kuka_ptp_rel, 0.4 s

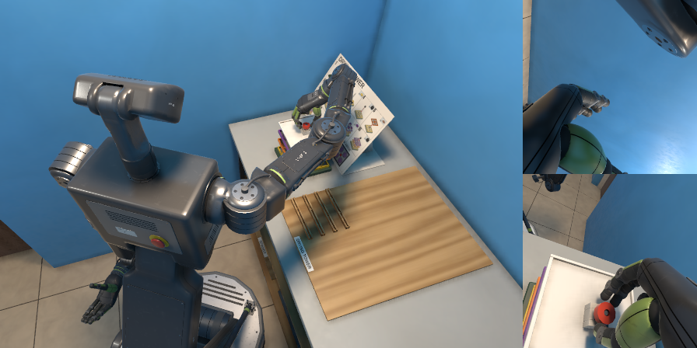R joints 85 29 -78 32 116 -97 -98, 583 -263 1000, 0 0 -100, -23 97 0, 29, tips 15 25 124, 24 69 125, 6 68 125, -10 40 66, -21 39 60. L joints 8 18 -120 27 117 -98 -6, -144 284 701, -64 16 75, 77 15 62, 96, tips 15 12 123, 21 -106 124, 4 -106 125, -13 -107 122, -28 -104 102. Torso joints 457. Base. Camera -364 -386 1854, 61 19 -77, 29 -96 -1

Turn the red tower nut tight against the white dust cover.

R: PTP_REL {A1 -0.46, A2 1.47, A3 0.51, A4 2.49, A5 0.15, A6 1.74, A7 2.98}
R: GRIP(21.1)
R: SET_thumb({thumb_x 0.0, thumb_y -1.7, thumb_z 1.1})
R: SET_index({index_x 0.0, index_y -2.9, index_z 1.0})
R: SET_middle({middle_x 1.0, middle_y 0.6, middle_z 0.2})
